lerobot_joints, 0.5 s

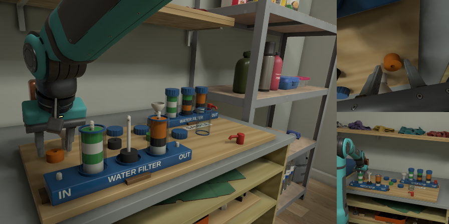R joints -6 -5 119 -6 45 15, 657 45 48, 37 -3 -93, 9 100 0, 47. Camera 144 185 267, 70 -67 -25, -68 -73 5
{"j1.pos": -5.8, "j2.pos": -5.0, "j3.pos": 118.7, "j4.pos": -5.8, "j5.pos": 44.7, "j6.pos": 14.6, "grip.pos": 43}

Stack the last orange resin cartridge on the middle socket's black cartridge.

{"j1.pos": -5.8, "j2.pos": -4.8, "j3.pos": 119.5, "j4.pos": -5.9, "j5.pos": 43.7, "j6.pos": 14.7, "grip.pos": 43}
